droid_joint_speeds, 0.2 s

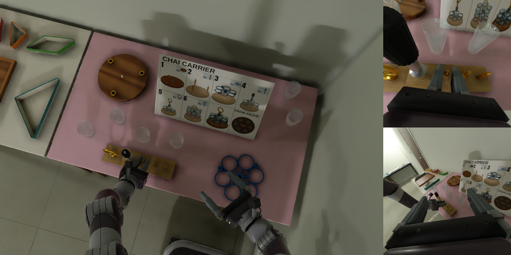R joints -13 -5 66 97 -51 -58 -152, 445 53 375, 52 80 -29, 80 -58 -16, 94. L joints 33 56 63 56 137 46 5, 496 342 47, 76 -9 -64, -11 -99 0, 23. Torso joints 830. Base. Camera 317 91 1510, 24 7 -97, 28 -96 0

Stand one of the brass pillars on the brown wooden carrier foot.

[0.00, 0.00, 0.00, 0.00, 0.00, 0.00, 0.00, 0.00, -0.01, 0.03, -0.01, -0.02, 0.01, 0.00, 0.00, 0.76, 0.000, 0.000, 0.000, 0.00]
